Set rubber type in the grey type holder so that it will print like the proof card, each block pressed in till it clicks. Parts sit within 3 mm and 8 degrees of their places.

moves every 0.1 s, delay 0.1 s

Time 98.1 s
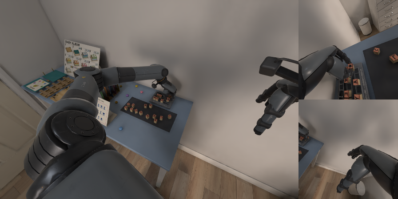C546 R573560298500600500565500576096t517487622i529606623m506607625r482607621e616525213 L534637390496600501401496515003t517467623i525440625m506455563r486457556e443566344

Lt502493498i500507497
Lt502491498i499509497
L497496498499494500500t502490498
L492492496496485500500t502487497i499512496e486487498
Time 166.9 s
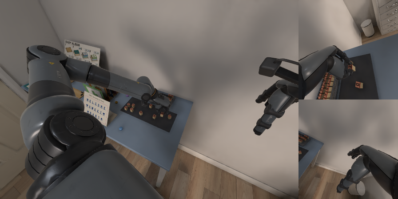C546 R573560298500600500565500576096t517487622i529606623m506607625r482607621e616526213 L520636359500600501400500510002t516465623i525440624m506455563r486457556e424544336

L502508499
L500515499t502492498i499509497
L499519499
L499516500
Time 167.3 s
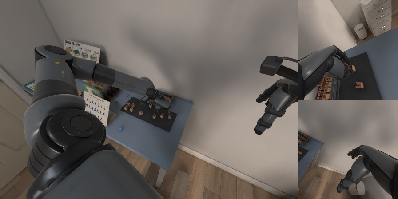C546 R573559298500600500565500576096t517487622i529606623m506607625r482607621e616525213 L521641359500600500401500516002t516466623i525440625m506455563r486457556e427547338

L500511500
L500507500t503492498i499508497
L500504500
hold
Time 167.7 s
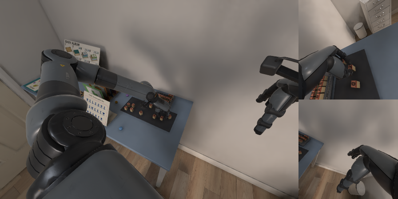C546 R573559298500600500565500576096t517487622i529606623m506607625r482607621e616525213 L521645359500600500401500516002t516466624i525440625m506455563r486457556e427549339

hold
Lt502492498
Lt501496499i500504499
Lt500501500i500499500
